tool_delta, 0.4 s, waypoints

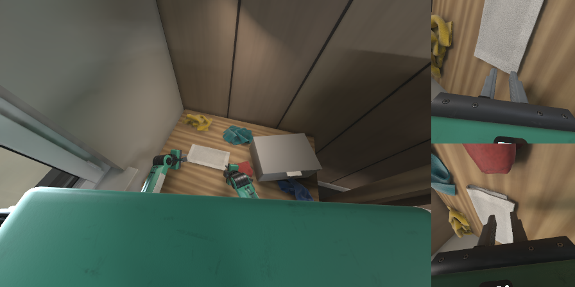R 69 835 333, -23 76 60, -12 60 -80, 25. L -200 831 414, 33 79 51, -8 57 -82, 22. Base. Head 3 58. Camera 1702, 0 85 53, 100 0 0

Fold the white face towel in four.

R510501465487504486506 L505478489487486466504 E501500
